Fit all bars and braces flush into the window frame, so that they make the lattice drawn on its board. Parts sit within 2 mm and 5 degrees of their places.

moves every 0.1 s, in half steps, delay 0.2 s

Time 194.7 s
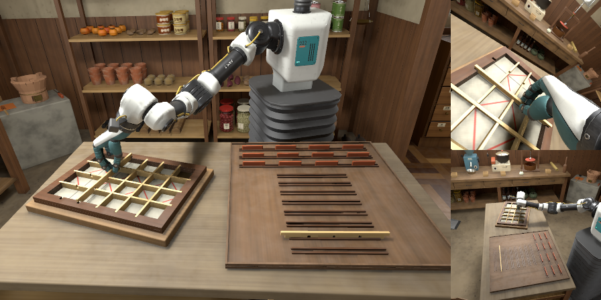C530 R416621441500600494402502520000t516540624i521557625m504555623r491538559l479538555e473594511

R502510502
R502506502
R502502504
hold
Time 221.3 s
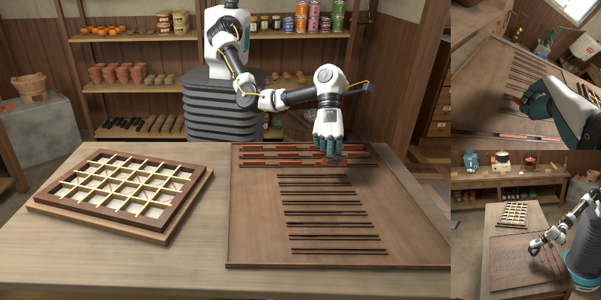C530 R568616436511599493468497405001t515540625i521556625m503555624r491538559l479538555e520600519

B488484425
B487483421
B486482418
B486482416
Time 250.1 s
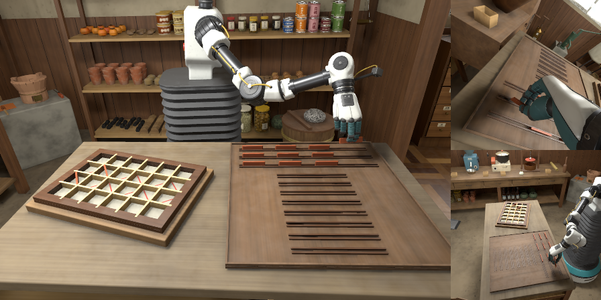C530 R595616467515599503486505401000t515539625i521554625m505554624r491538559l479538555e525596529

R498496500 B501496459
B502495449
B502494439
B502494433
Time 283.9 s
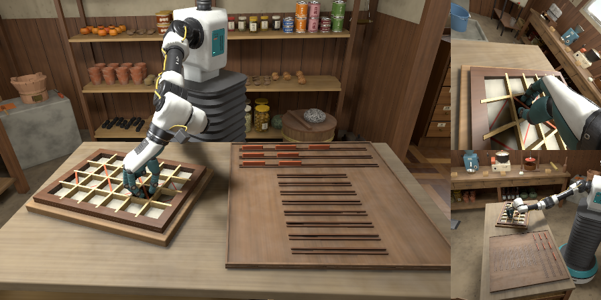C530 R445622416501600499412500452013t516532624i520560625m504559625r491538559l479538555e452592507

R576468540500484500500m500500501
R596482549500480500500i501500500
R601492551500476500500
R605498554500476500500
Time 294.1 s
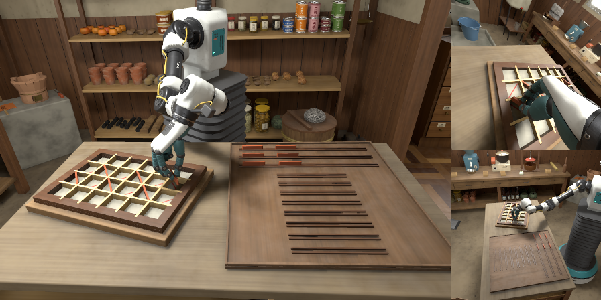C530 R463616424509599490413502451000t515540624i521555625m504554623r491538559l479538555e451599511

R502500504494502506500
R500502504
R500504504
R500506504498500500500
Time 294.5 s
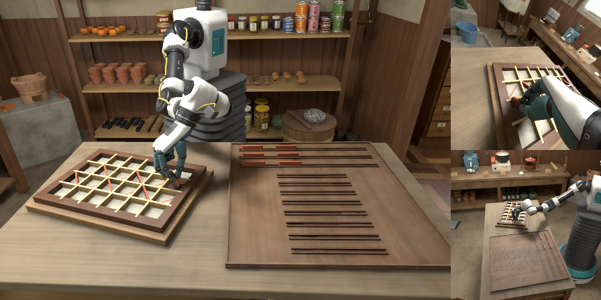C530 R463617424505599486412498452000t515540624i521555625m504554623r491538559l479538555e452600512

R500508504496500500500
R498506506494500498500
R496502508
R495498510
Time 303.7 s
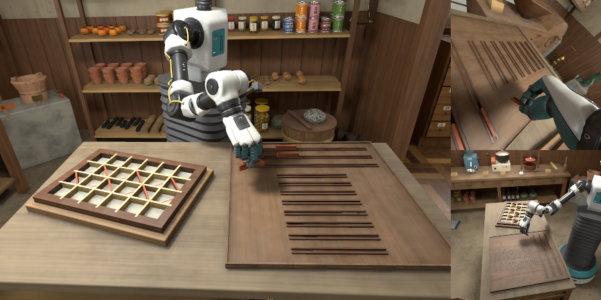C530 R512616436506600505550502413000t515539625i522555625m505554624r491538559l479538555e461604515

R420496462502462494500
R430496466502466494500
R441496471500472496500
R455496480502478498500
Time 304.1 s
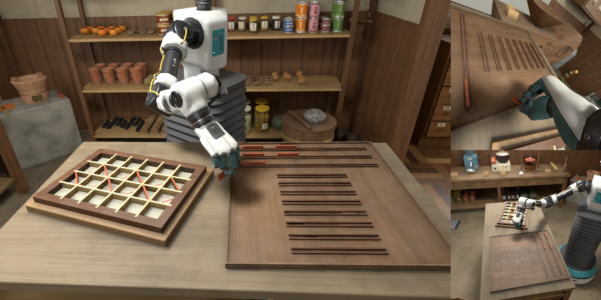C530 R496616428507599509570502429000t515539625i522555625m505554624r491538559l479538555e445595509

R467496486500484498500
hold
R492496502
hold
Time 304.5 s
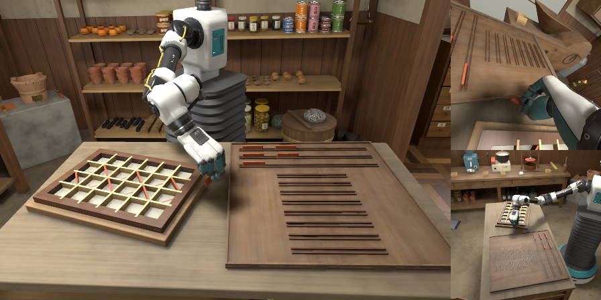C530 R488616423508599511580501439000t515539625i522555625m505554624r491538559l479538555e444588506

R500496504500500500500
hold
hold
hold
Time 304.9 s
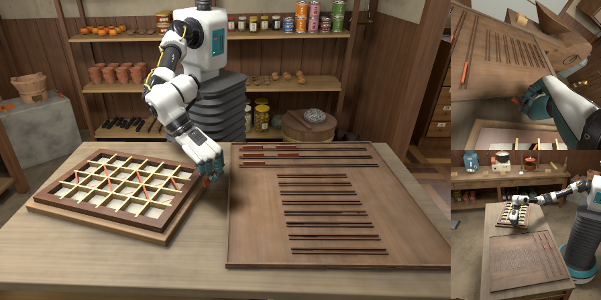C530 R488616423508599511580500440000t515539625i522555625m505554624r491538559l479538555e444587506

B499500496
B496500485
B491501469
B487502453
B483502440
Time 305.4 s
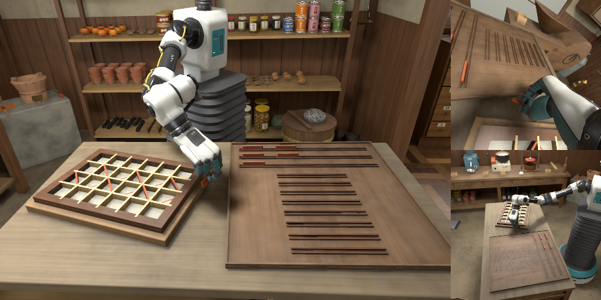C530 R485616423508599511579501438000t515539625i522555625m505554624r491538559l479538555e442587507

B481503431
B480503428
B480503428
R504496504 B482502434
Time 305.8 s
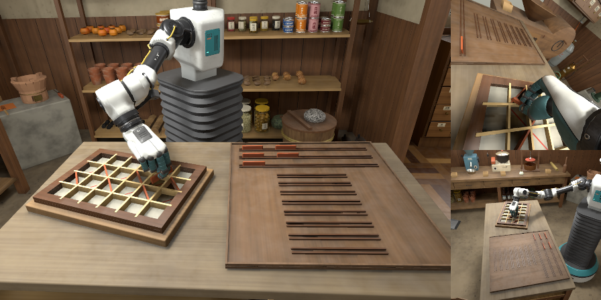C530 R448616429510599510568501427000t515539625i522555625m505554624r491538559l479538555e419587519

B485502443
B488502456
B492501472
hold
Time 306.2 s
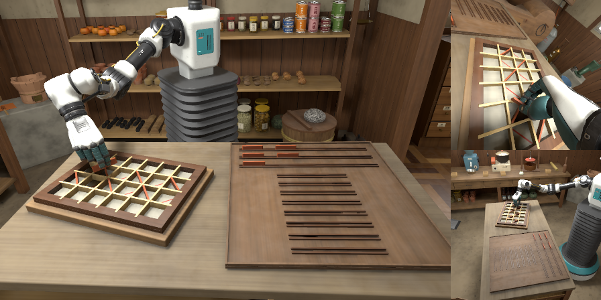C530 R407616444512599508553500415000t515539625i522555625m505554624r491538559l479538555e396587537

hold
hold
hold
hold
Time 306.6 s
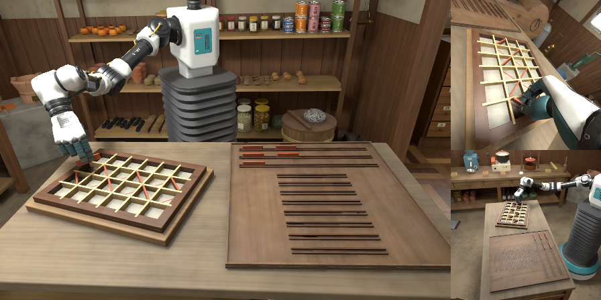C530 R397616449512599507548500413000t515539625i522555625m505554624r491538559l479538555e390587543

hold
hold
R502498502502502500500
R504500502504504502500
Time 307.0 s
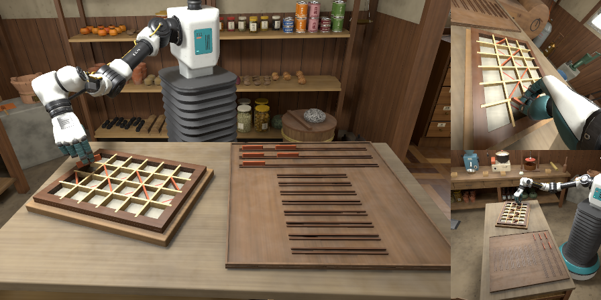C530 R397616449512599507549501413000t515539625i522555625m505554624r491538559l479538555e390587542

R506502502506504502500
R504500504504504502500
R502500504
R500502504
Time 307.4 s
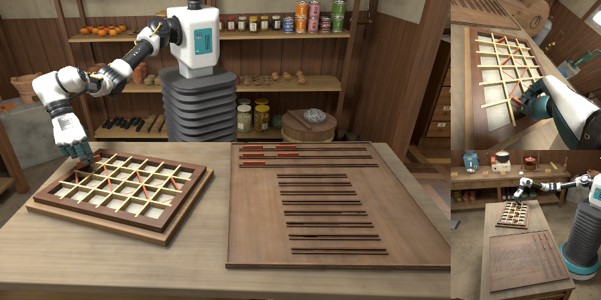C530 R397617449511599509547503412000t515539625i522555625m505554624r491538559l479538555e392587542

R500506504500500498500
R500508504502500496500
R498506502
R498500500
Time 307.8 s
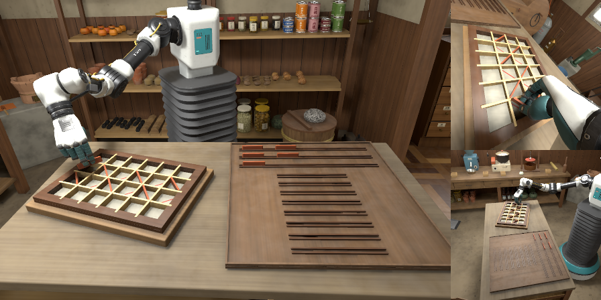C530 R397618449511599510546504411000t515539625i522555625m505554624r491538559l479538555e392588541

R496498502
R496498502498500504500
R500500504493500510500
R504502506491500518500
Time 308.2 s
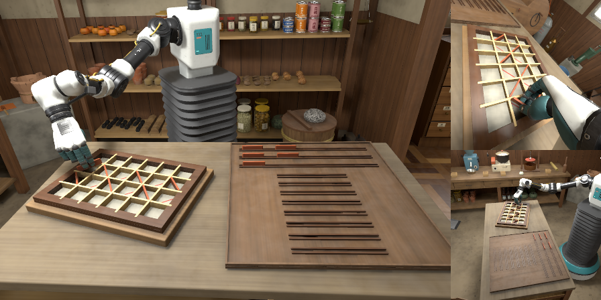C530 R397619448513599511546504411000t515539625i522555625m505554624r491538559l479538555e393587540

R506506508491500518500
R506506506493500516500
R506508506495500512500
R504508506
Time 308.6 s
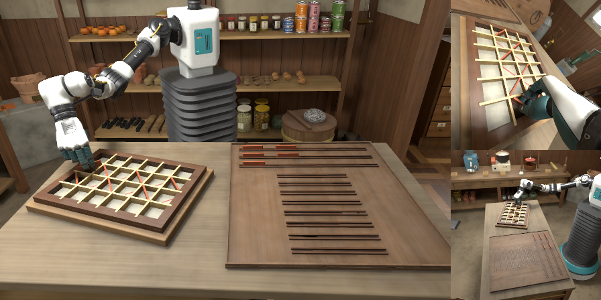C530 R397620448504600507546504411000t515539625i522555625m505554624r491538559l479538555e392590543

R504506504
R502504504
hold
hold
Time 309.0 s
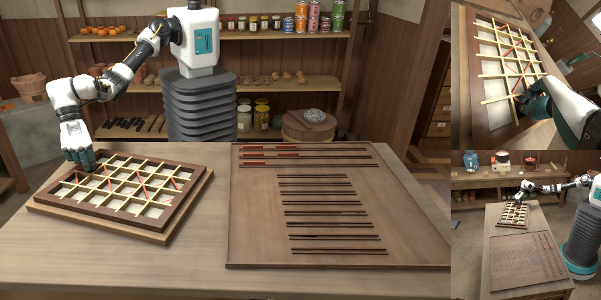C530 R397623449498600505545505411000t515539625i522555625m505554624r491538559l479538555e391593545

hold
Rt502496500i500503500m500503500
Rt503497499i499503500
Rt504497499i499503500m501503500
Rt501496500i500503500m501503500
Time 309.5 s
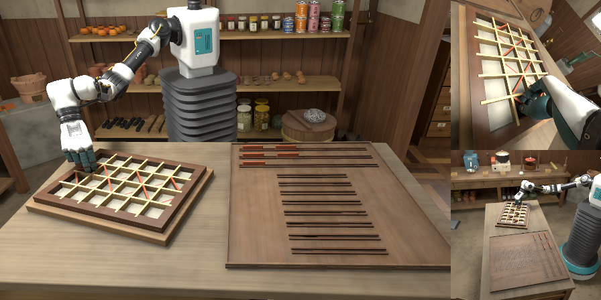C530 R397623449499600505545505411001t516539625i522555625m505555624r491538559l479538555e391593545

Rt498494501i501503500m501503500
Rt497496501i501502500m500503500
Rm499504500
Rm499505501
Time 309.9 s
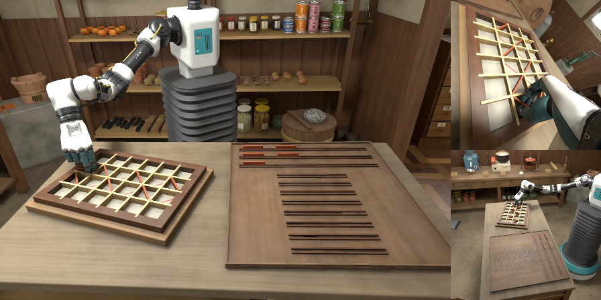C530 R397623449499600505545505411009t518534624i521560625m506557623r491538559l479538555e391593545

Rm499506503
Rm499505502
Rm499505502
Rm499505502
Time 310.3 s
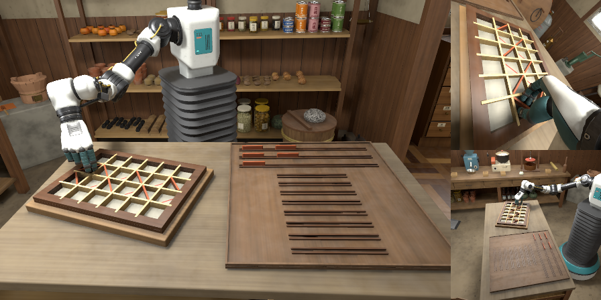C530 R397623449499600504546505411013t516532625i522560625m505559623r491538559l479538555e391593545

Rm500504502
R500490502m500503502
R500472502m501502502
R518458501500506502500m501501501
R548452503498516502500i500499500m500498500
R584464504498528500500t499500500
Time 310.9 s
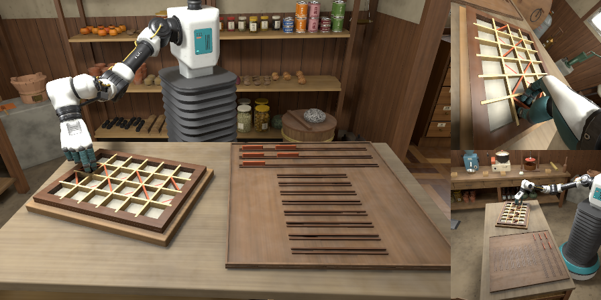C530 R397622449499600505546505411015t516532625i522560625m505562625r491538559l479538555e391592544

R604480505498536500500
R614492504498540500500i499500500m499499500
R616496504498542500500
R616496504498542500500
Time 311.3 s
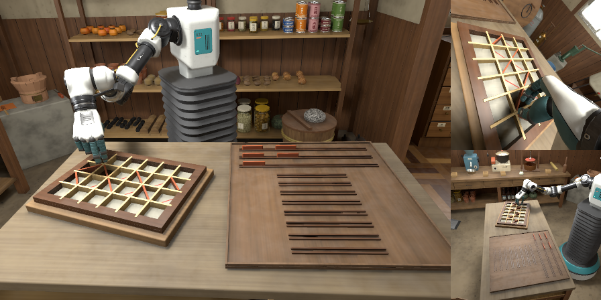C530 R410615449499600504531504405013t515532625i522560625m505560625r491538559l479538555e398597543

R616496504498542502500
R614496502498540502500
R614498504498540502500
R614498504498542500500
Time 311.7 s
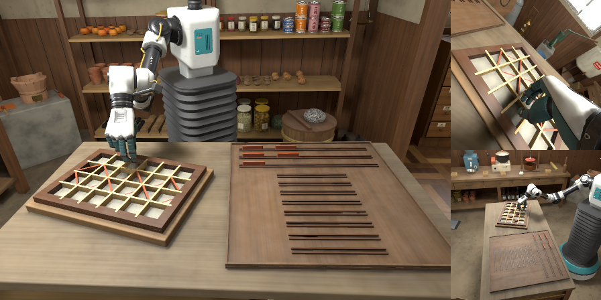C530 R432615449500600503503503400013t515532625i521560625m504559625r491538559l479538555e420604541

R612496504498542502500
R606496502498538502500
R596496503498534502500
R576496504498528500500
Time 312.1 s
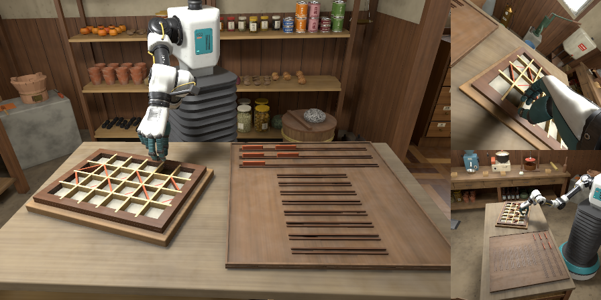C530 R454616449501600502476502403013t515532625i521560625m504559625r491538559l479538555e445604542

R556496503498520500500
R534496502498512500500
hold
R504496502
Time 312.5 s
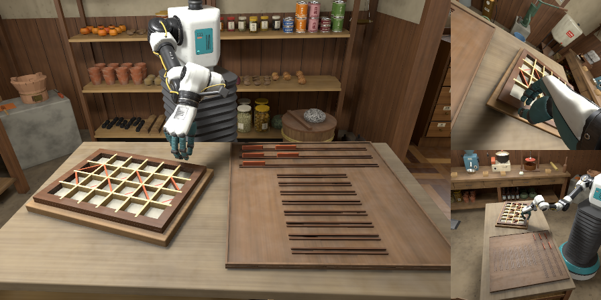C530 R470615449500600501457501410013t515532625i521560625m504559625r491538559l479538555e460598543

hold
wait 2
B500500501
B500500508
B500500523
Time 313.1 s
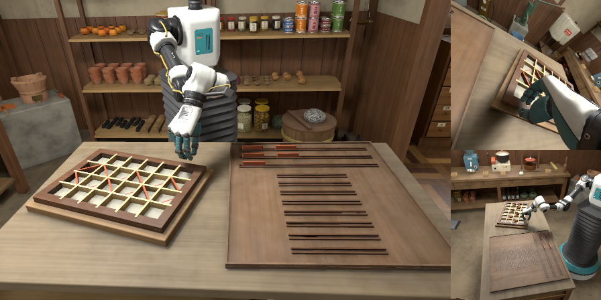C530 R472616449500600500455500411013t515532625i521560625m504559625r491538559l479538555e461597543

B501500540
B501500555
B501500564
B500500570
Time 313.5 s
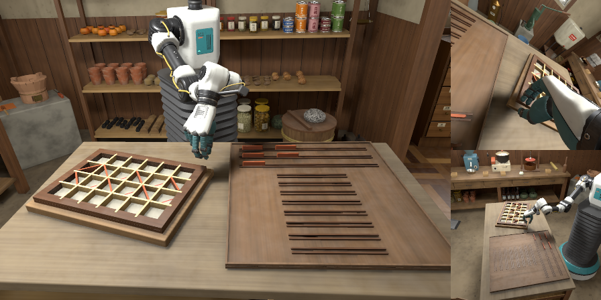C530 R487616450500600500463500407013t515532625i521560625m504559625r491538559l479538555e467597543

B500500572
B500500569
B501499562
B501499550
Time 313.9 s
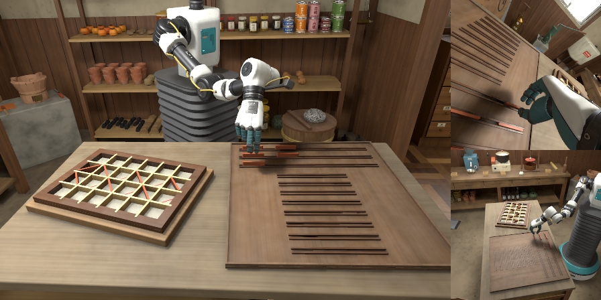C530 R524616457500600500482500402013t515532625i521560625m504559625r491538559l479538555e485597544

B501500537
B500500520
hold
hold
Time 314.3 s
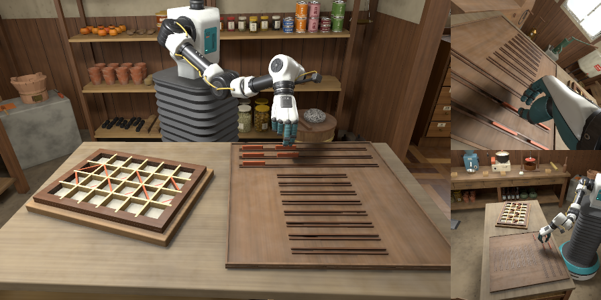C530 R547616466500600500495500400013t515532625i521560625m504559625r491538559l479538555e499597548

hold
hold
hold
hold
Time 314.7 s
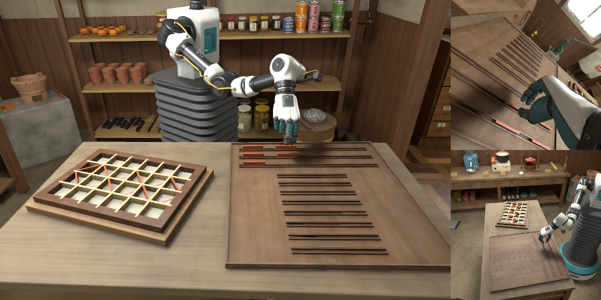C530 R547616466500600500496500400013t515532625i521560625m504559625r491538559l479538555e500597548

R500496504
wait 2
R500508502
R500524502
R498540502500502500500
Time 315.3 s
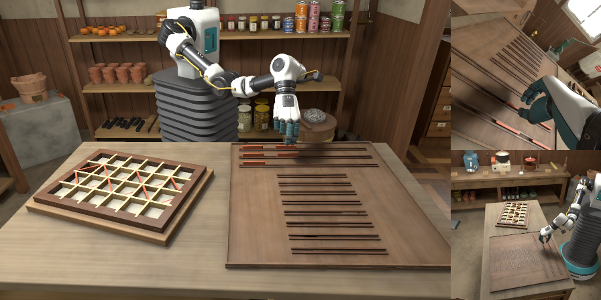C530 R547616466500600500496500400013t515532625i521560625m504559625r491538559l479538555e500597548

R498544502
R498540504
R498530504
R500514504
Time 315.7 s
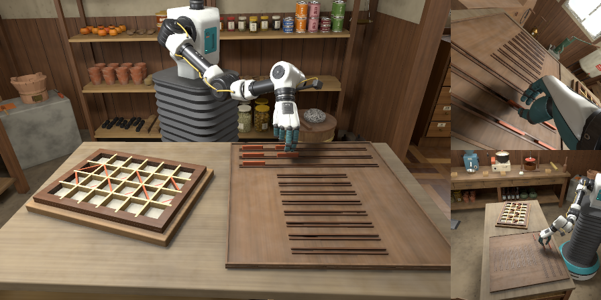C530 R547622466500600500495500400013t515532625i521560625m504559625r491538559l479538555e498599549

hold
R500496502
hold
hold
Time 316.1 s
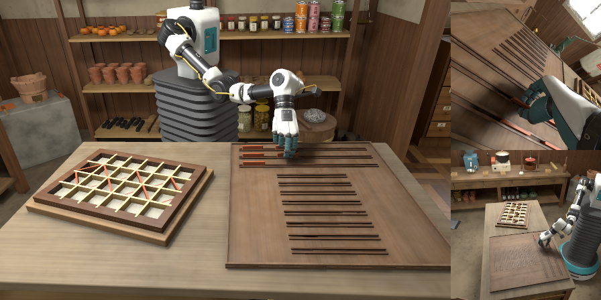C530 R547627466500600500495500400013t515532625i521560625m504559625r491538559l479538555e498601550

hold
Rt500509499i500497500m500495498
hold
Rt501509499i500497500m500495498
Rt501507498i500496499m501495498
Rt502510497i500495499
Rt502512496i500495498
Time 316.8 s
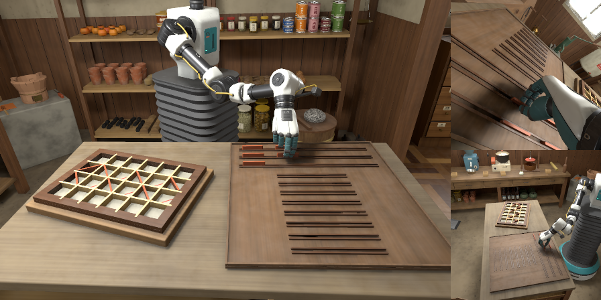C530 R547627466500600500495500400003t515539625i521557625m504556624r491538559l479538555e498601550

Rt501513496i500494498m500495498
hold
Rt501514495m500494497
Rm500494497
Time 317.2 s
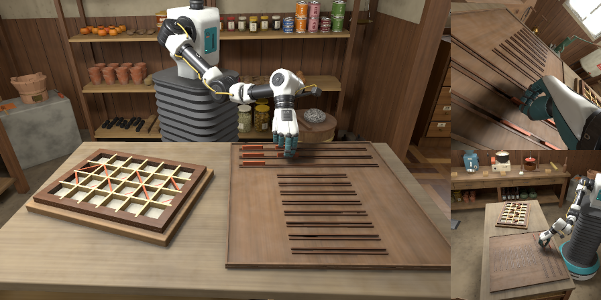C530 R547627466500600500495500400001t516540624i521556625m504556624r491538559l479538555e498601550

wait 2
R500478504
R498458502
R484436495498492498500
R465436486500484498500
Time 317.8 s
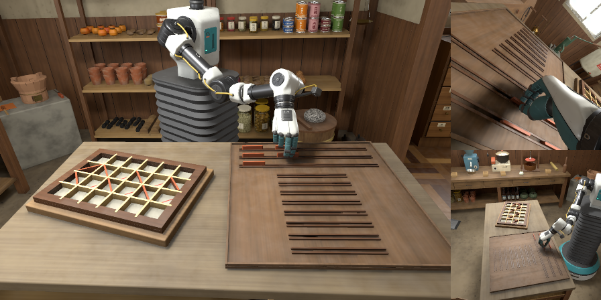C530 R547626466500600500495500400000t515540624i521556625m504556624r491538559l479538555e498601550

R441452473500474496500
R426478466500466496500
R416496462500460494500
R416496462500458494500
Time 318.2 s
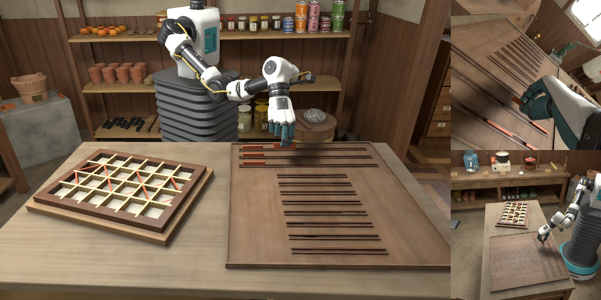C530 R542616464502600500504500400000t516541624i522556625m504555624r491538559l479538555e494600545

R416496460500458494500
R416496462500458494500
R416496462500458492500
R418496462500460492500
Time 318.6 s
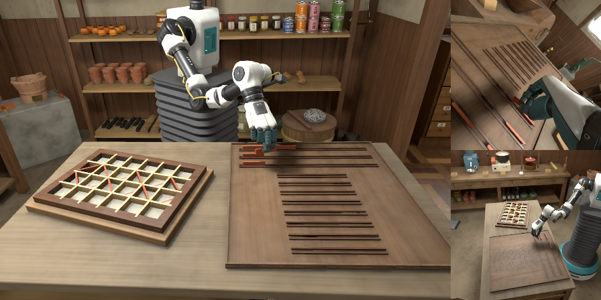C530 R526616456505600501531500405000t516541624i522556625m504555624r491538559l479538555e476606536

R418496462500460494500
R420496464500460494500
R428496466500464494500
R437498471500470494500
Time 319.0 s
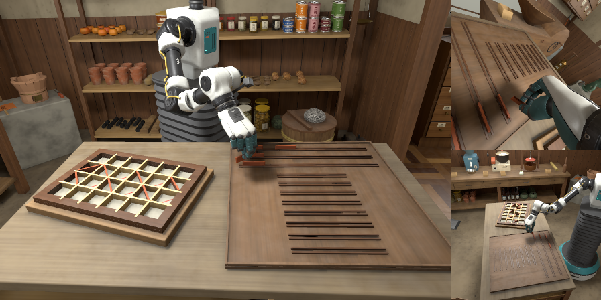C530 R510616447508600503555498417000t516541624i522556625m504555624r491538559l479538555e454603527

R453496480500478494500
R467496486500484496500
R482496495500490498500
hold
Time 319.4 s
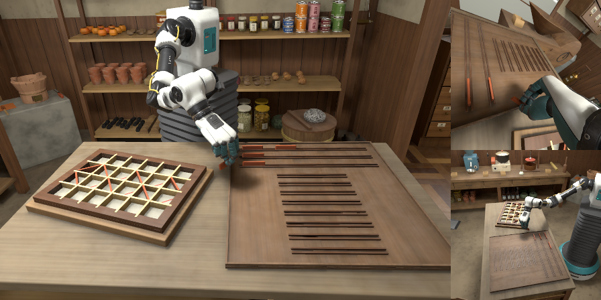C530 R498616441511599506571496430000t516541624i522556625m504555624r491538559l479538555e441596522

R498496504
hold
hold
hold
B500499499
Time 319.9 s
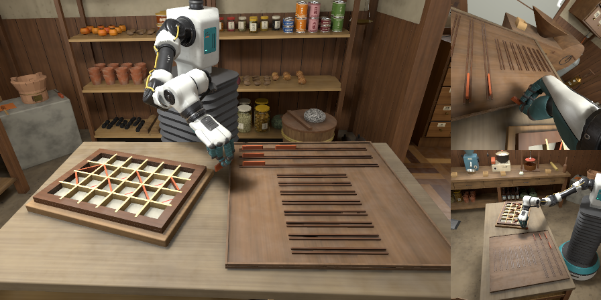C530 R495616440512599506574496433000t516541624i522556625m504555624r491538559l479538555e440595522

B499496491
B497488475
B494480457
B492473443
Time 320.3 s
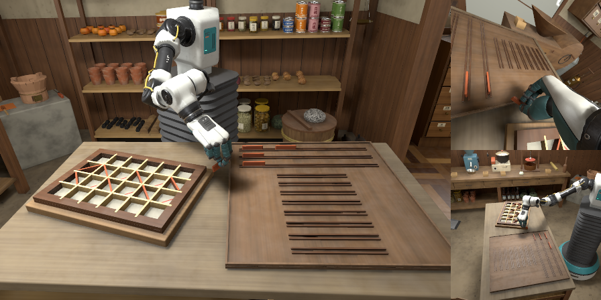C530 R492616439511599506573496432000t516541624i522556625m504555624r491538559l479538555e438595521

B490469435
B490467431
B490469433
B491473441
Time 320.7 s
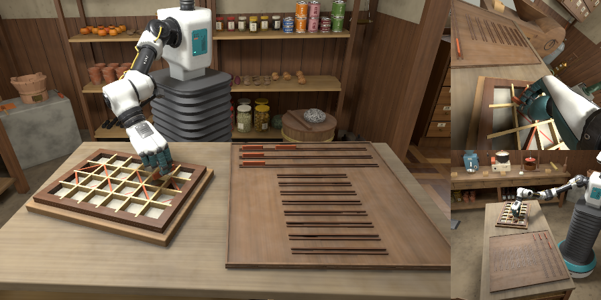C530 R448616431512599504561496421000t516541624i522556625m504555624r491538559l479538555e413594521

B493479455
B496486471
hold
hold
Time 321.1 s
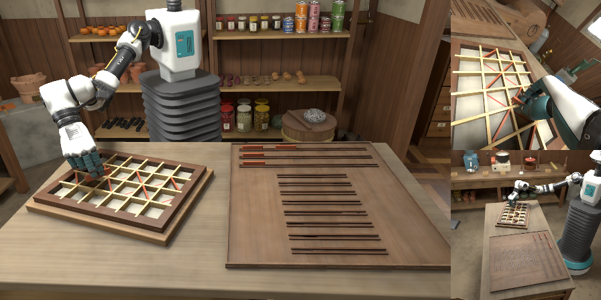C530 R407616431513599502548495412000t516541624i522556625m504555624r491538559l479538555e384595526

hold
hold
hold
hold
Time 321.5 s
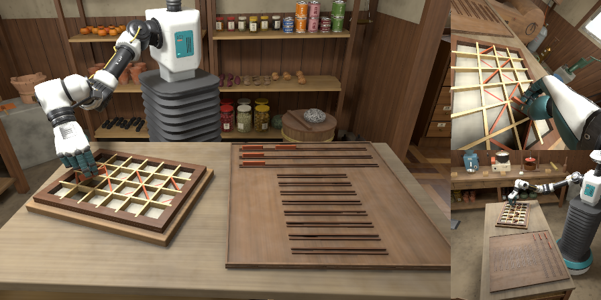C530 R406616431513599502547496412000t516541624i522556625m504555624r491538559l479538555e381595526

hold
hold
hold
hold
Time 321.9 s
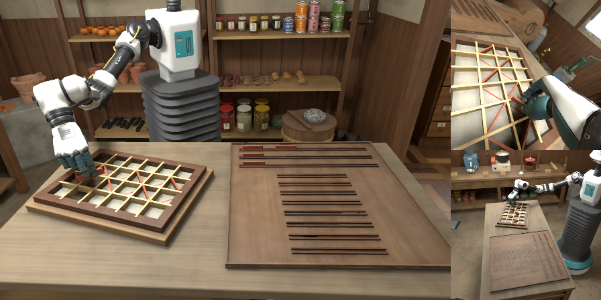C530 R405616431513599502547496412000t516541624i522556625m504555624r491538559l479538555e381595526

R500498504502500500500
R502500504504500500500
R502500504506498498500
R504500504
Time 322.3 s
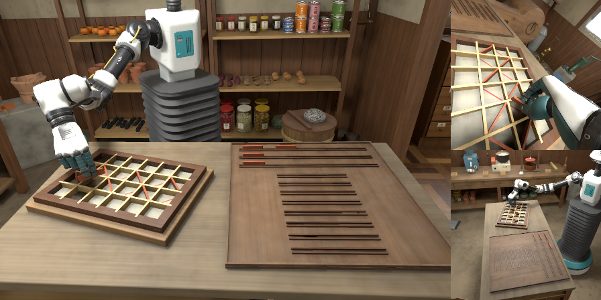C530 R405616431513599503547496412000t516541624i522556625m504555624r491538559l479538555e381595526

R502500504
R502504504
R500506502500500498500
R498508502502500496500
